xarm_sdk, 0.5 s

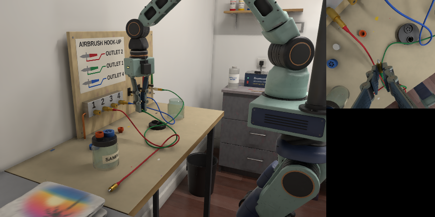R 482 229 129, 0 -1 -100, -29 -96 1, 11. Base. Camera -136 971 407, 55 -79 -29, -82 -57 0
arm.set_servo_cartesian([481.9, 228.8, 128.7, 179.3, 0.1, -16.8])
arm.set_gripper_position(70)
base.move(0.0, 0.0, 0.0)

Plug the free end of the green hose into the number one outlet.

arm.set_servo_cartesian([562.1, 302.7, 119.5, 179.5, -0.1, 7.1])
arm.set_gripper_position(0)
base.move(-0.1, 0.0, 0.0)
